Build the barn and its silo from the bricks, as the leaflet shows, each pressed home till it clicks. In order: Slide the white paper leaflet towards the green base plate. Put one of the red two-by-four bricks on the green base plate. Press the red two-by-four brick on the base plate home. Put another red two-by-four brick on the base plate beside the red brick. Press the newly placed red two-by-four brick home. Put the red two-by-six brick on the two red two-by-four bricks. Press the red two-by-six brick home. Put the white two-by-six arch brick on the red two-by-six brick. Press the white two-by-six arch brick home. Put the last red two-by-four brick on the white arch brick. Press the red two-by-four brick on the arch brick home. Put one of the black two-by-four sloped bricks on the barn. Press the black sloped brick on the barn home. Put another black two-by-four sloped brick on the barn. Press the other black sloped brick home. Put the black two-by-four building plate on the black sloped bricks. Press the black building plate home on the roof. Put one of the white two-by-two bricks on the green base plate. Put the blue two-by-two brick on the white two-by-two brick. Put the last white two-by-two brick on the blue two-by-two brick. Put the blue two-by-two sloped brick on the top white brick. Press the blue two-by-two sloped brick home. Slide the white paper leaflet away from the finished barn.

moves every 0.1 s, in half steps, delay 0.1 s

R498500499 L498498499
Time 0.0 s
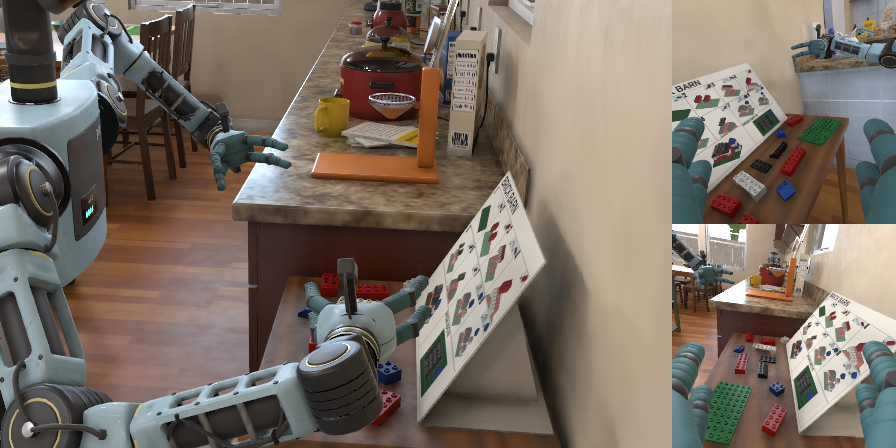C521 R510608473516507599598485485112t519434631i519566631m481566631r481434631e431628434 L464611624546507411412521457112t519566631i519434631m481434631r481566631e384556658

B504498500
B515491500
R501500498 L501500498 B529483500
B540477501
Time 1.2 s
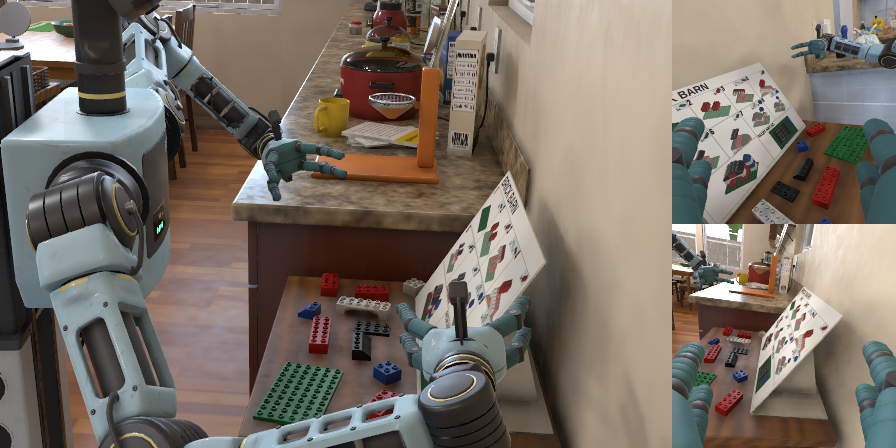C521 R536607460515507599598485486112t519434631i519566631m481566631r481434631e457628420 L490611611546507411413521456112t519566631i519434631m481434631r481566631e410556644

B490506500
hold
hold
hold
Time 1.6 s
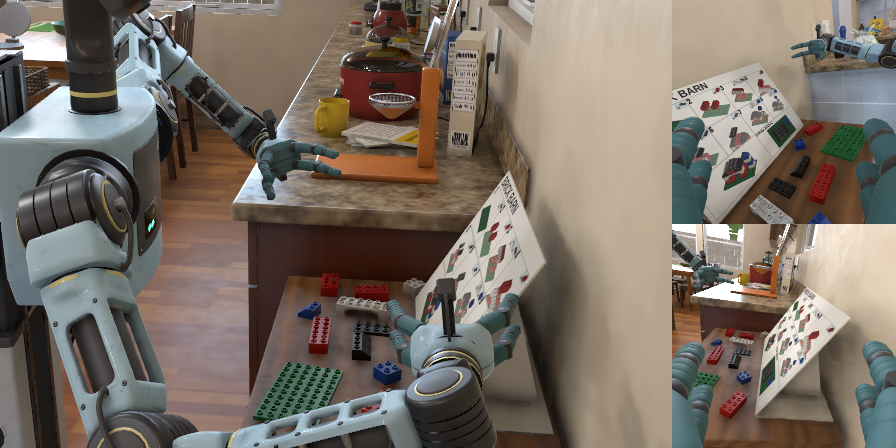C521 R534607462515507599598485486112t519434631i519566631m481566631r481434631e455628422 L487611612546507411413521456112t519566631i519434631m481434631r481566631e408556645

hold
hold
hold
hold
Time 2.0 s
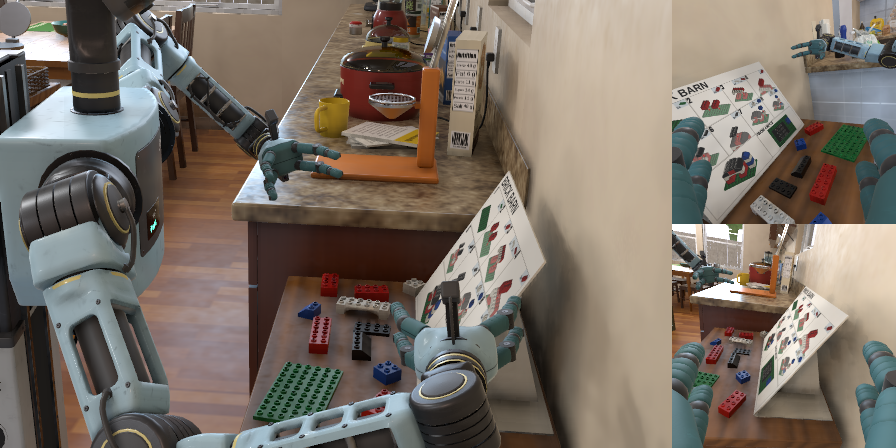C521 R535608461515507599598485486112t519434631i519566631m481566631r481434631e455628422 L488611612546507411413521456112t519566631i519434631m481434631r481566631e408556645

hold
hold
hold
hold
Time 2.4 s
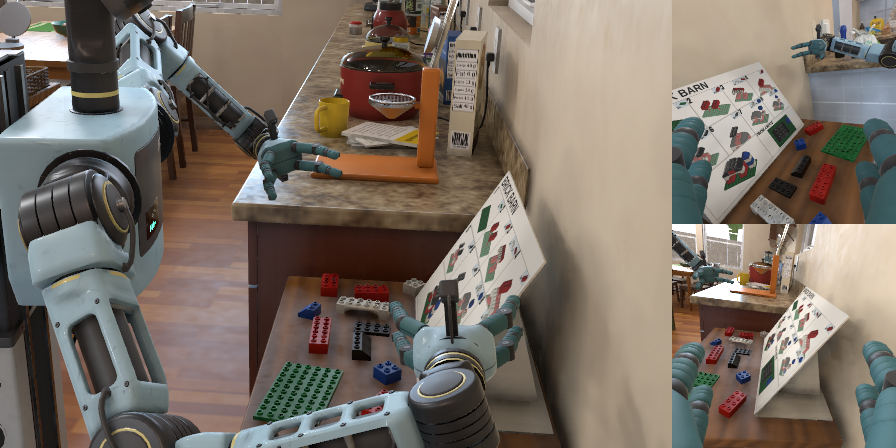C521 R535608461515507599598485486112t519434631i519566631m481566631r481434631e455628422 L488611612546507411413521456112t519566631i519434631m481434631r481566631e408556645

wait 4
B499501500
B497502500
B495503500
B495502500
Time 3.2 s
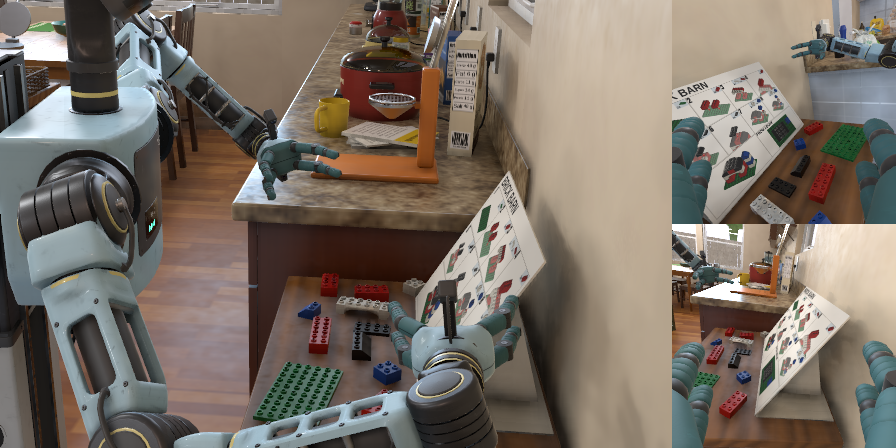C521 R534608462515507599598485486112t519434631i519566631m481566631r481434631e454628422 L487611613546507411413521456112t519566631i519434631m481434631r481566631e406556646

R497498500t500504500i500496500m500496500r500504500 B501500500
R503502505497500503500t500512500i500488500m500488500r500512500
R514508514494502511500t500512500
R520510532488504521500t500511500i500489500m500489500r500511500
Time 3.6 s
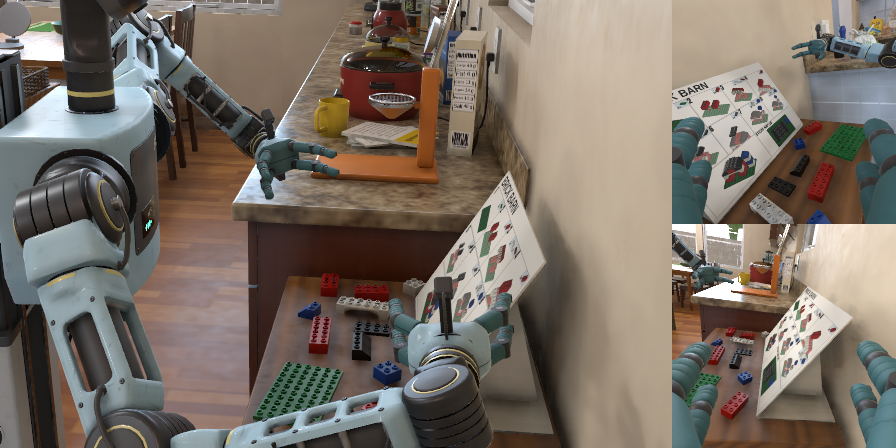C521 R535609463515508598598487486096t519444631i519557632m481557632r481443632e455627422 L488611612546507411413521456112t519566631i519434631m481434631r481566631e407556646

R520508552483506527500t500511500i500490500m500490500r500510500
R526512563478508534500t500511500i500489500m500489500r500511500
R535516567476510539500t500511500i500489500m500489500r500511500
R540520568474510541500t500511500i500490500m500490500r500510500
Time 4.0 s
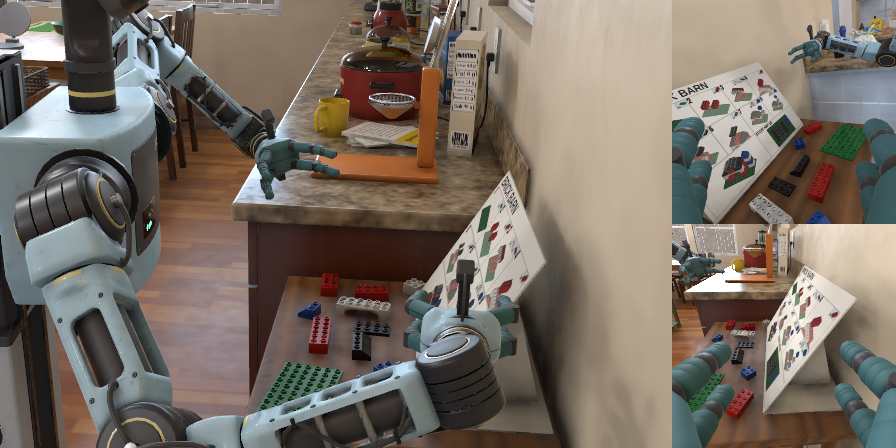C521 R539611472516522596599503483072t519457631i519545632m481545632r481455632e459625422 L487611613546507411413521456112t519566631i519434631m481434631r481566631e407556646

R540522568474508541500t500511500i500489500m500489500r500511500
R537528569474506541500t500511500i500489500m500489500r500511500
R537534569474504541500i500489500m500489500r500511500
R537540569474502541500t500505499i500490499m500490499r500510499
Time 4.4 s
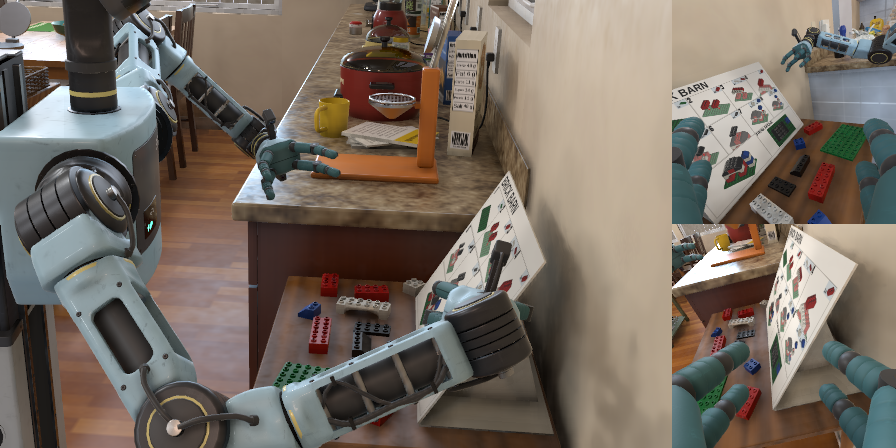C521 R546616483511539591595523478047t519470632i519533632m481533632r481467632e468620426 L487611613546507411413521456112t519566631i519434631m481434631r481566631e407556646

R537544569474500541500t500504499i500494499m500494499r500506499
R537546566473500540500
R534546563474500538500t500508499i500490498m500490498r500510498
R528538551479500532500t500502500i500496500m500496500r500504500
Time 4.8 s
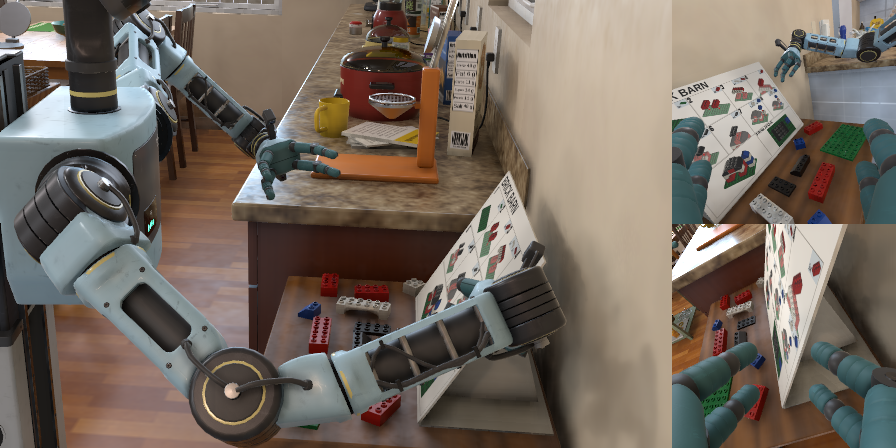C521 R552624494500553585587542475035t519475630i519526631m481526631r481474631e479615435 L487611613546507411413521456112t519566631i519434631m481434631r481566631e407556646

R520528539484500523500t500506499i500489498m500489498r500511498
R511516522490500512500t500497501i500503501m500503501r500497501
hold
R500500503
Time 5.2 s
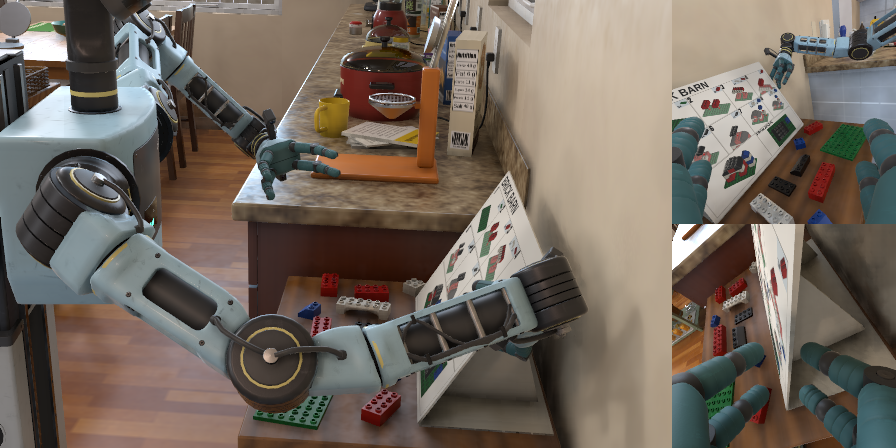C521 R555628499493558581583549472030t519476631i519522631m481522631r481478631e485611442 L487611613546507411413521456112t519566631i519434631m481434631r481566631e407556646

hold
Ri500502500m500502500r500498500
R498500499
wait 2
R495498496
hold
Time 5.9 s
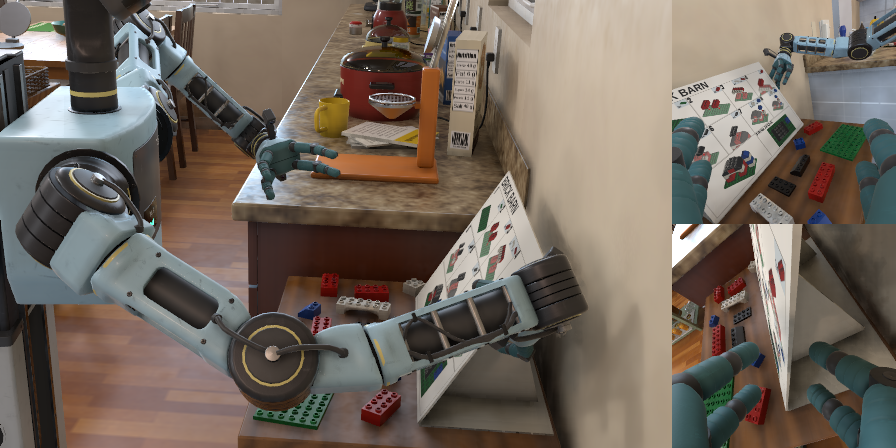C521 R555628500494558581583548472035t519474631i519526631m481526631r481474631e485611442 L487611613546507411413521456112t519566631i519434631m481434631r481566631e407556646

R495498496
hold
hold
R498506506
R497514516502500501500
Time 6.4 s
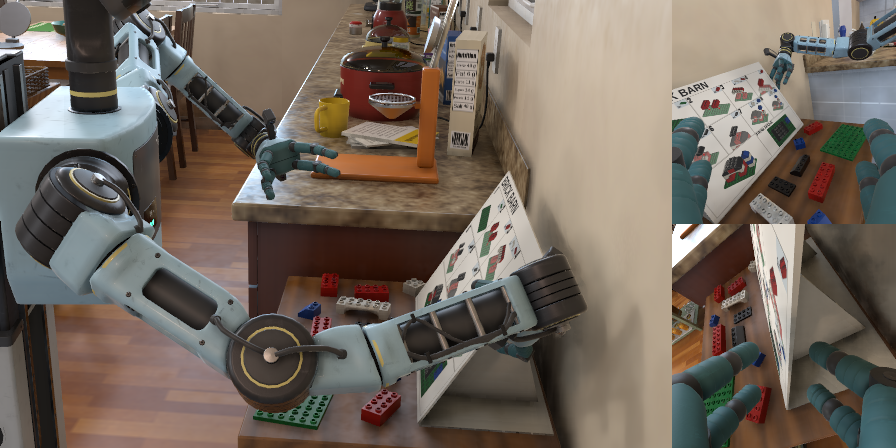C521 R555628499494558581583548471035t519474631i519526631m481526631r481474631e484611441 L487611613546507411413521456112t519566631i519434631m481434631r481566631e407556646

R497524529502502501500
R497530536t500505500i500495500m500495500r500505500
R498526534
R497518526t500505500
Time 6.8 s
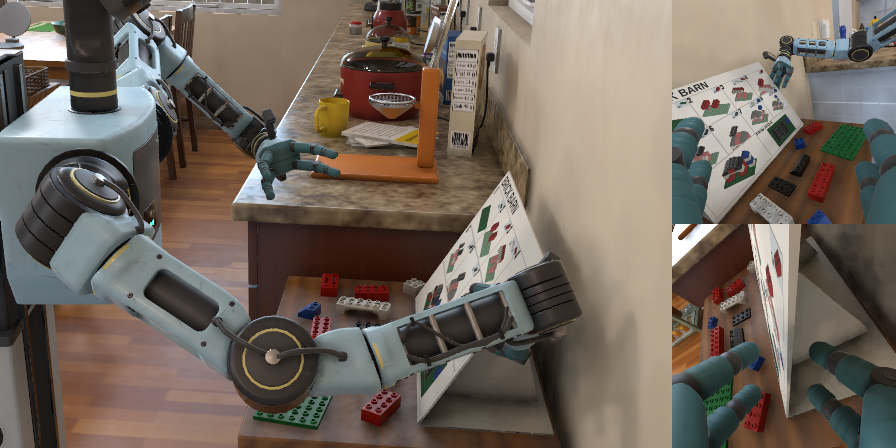C521 R555632504494558581582549471031t519477631i519524631m481524631r481476631e484614444 L487611613546507411413521456112t519566631i519434631m481434631r481566631e407556646

R499510514t500505500i500495500m500495500r500505500
R498506506t500505500i500495500m500495500r500505500
Rt500505500
Rt500505500i500495500m500495500r500505500
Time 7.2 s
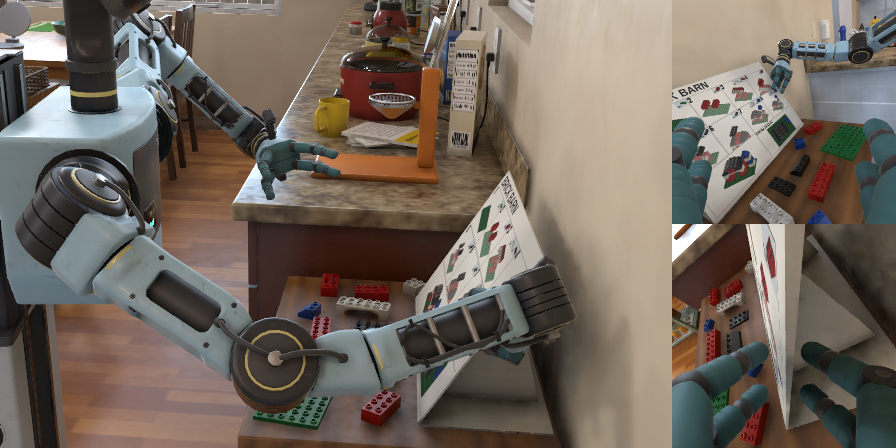C521 R555634507494558581582549471019t519483631i519519631m481519631r481481631e484614445 L487611613546507411413521456112t519566631i519434631m481434631r481566631e407556646

Rt500505500i500495500m500495500r500505500
Rt500505500
Rt500501500i500495500m500495500r500505500
Ri500495500m500495500r500505500
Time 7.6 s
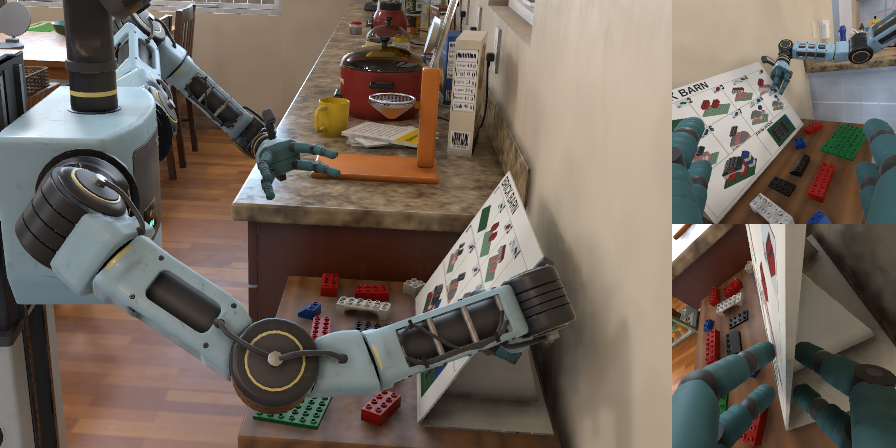C521 R555634507494558581582549471010t519488632i519514631m481514631r481486631e484614445 L487611613546507411413521456112t519566631i519434631m481434631r481566631e407556646

Rt500499499
Ri500495500m500495500r500505500
R498498493i500495500m500495500r500505500
R497498485i500495500m500495500r500505500
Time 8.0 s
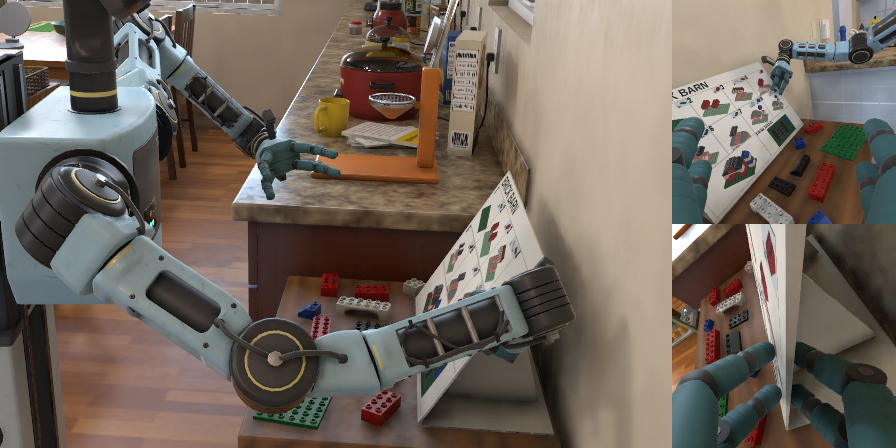C521 R555634507494558581582549471006t519486631i519508631m481509631r481491631e484614445 L487611613546507411413521456112t519566631i519434631m481434631r481566631e407556646

R494498469t500504498i500495497m500494497r500506497
R492500452t500512495i500484491m500482490r500518490
R492500434t500519491i500475483m500471481r500528481
R489498422t500519491i500474482m500469479r500530480
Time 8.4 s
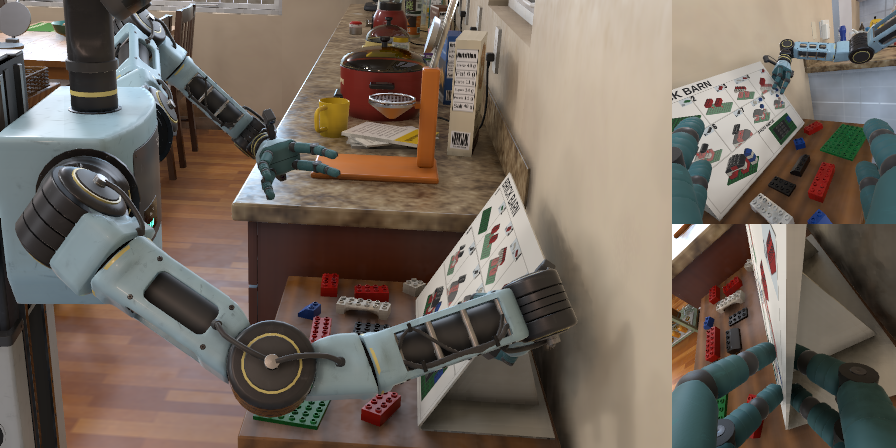C521 R554634502494558581582549471000t519489630i519503629m481507631r481493631e483614442 L487611613546507411413521456112t519566631i519434631m481434631r481566631e407556646

R490498414t500518491r500529480
R488498413r500528481
R488498413
R487498415m500470479
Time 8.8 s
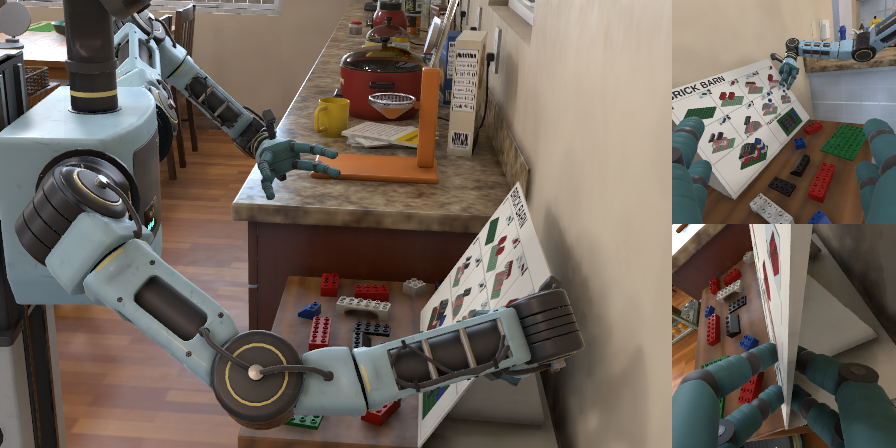C521 R553634488494558582582549471000t519490629i519503629m481507631r481494630e480614436 L487611613546507411413521456112t519566631i519434631m481434631r481566631e407556646

R489498424
R491498436t500513494i500480488m500476486r500522487
R492498452t500504498i500493496m500491496r500508496
R494498467t500499500i500501500m500501500r500499500
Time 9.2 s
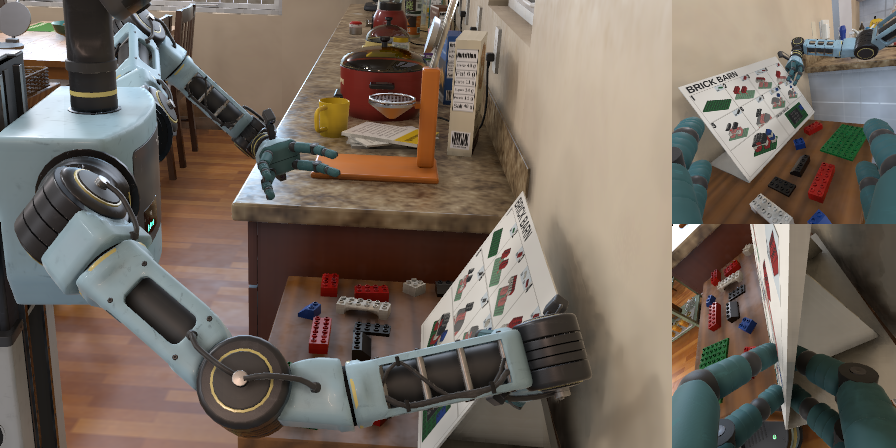C521 R551634476494557582582549471000t518490629i519503629m481507631r481494630e478613432 L487611613546507411413521456112t519566631i519434631m481434631r481566631e407556646

R496498479t500497500i500503500m500503500r500497500
Rt500495500i500505500m500505500r500495500
Rt500486501i500518501m500516500r500484500
Rt500488501m500514499r500486500
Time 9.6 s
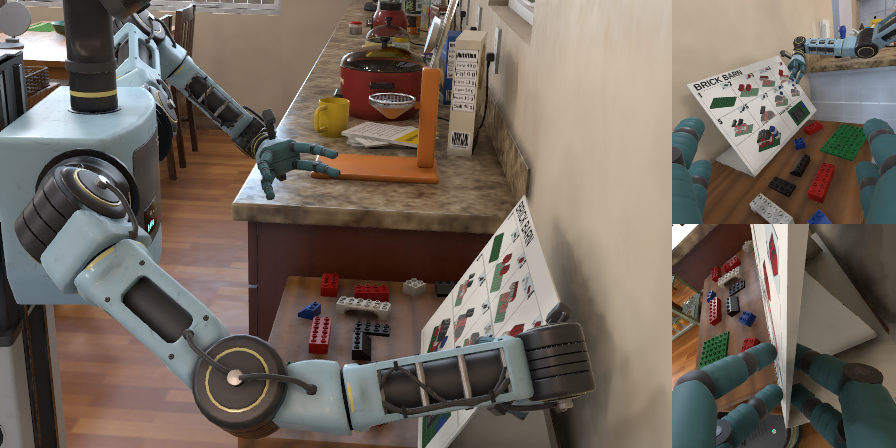C521 R551634473494558581582549471006t518485630i519508630m481511631r481490631e478612431 L487611613546507411413521456112t519566631i519434631m481434631r481566631e407556646

Rt500494501i500513501m500510500
Rr500496500
R498496496
R498492490
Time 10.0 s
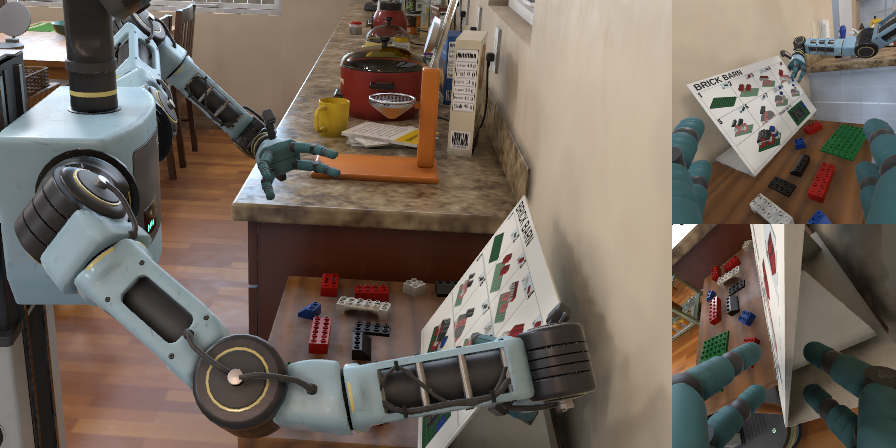C521 R551634473494558581582549471030t518477631i519523631m481523631r481478631e478612431 L487611613546507411413521456112t519566631i519434631m481434631r481566631e407556646

R499484476
R501476464
R500472462
R499474466
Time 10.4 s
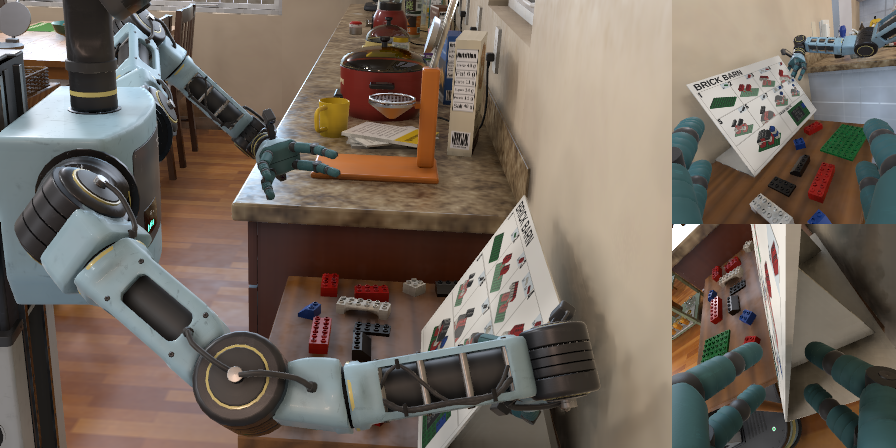C521 R551631469494558581582549471030t518477631i519523631m481524631r481477631e479610430 L487611613546507411413521456112t519566631i519434631m481434631r481566631e407556646

R498484477
hold
R498496496
hold
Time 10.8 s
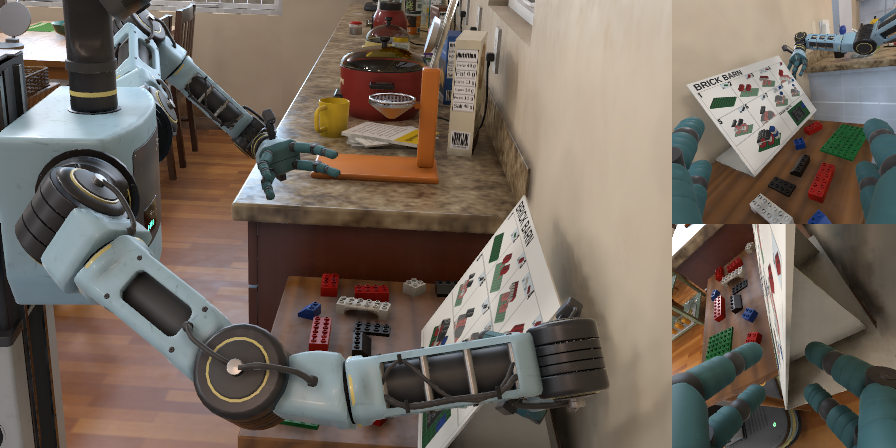C521 R551628466494558581582549471030t518477631i519523631m481524631r481477631e479608429 L487611613546507411413521456112t519566631i519434631m481434631r481566631e407556646

hold
hold
R501498493 L486498499
R503496484 L473496499
R505492468 L451496496
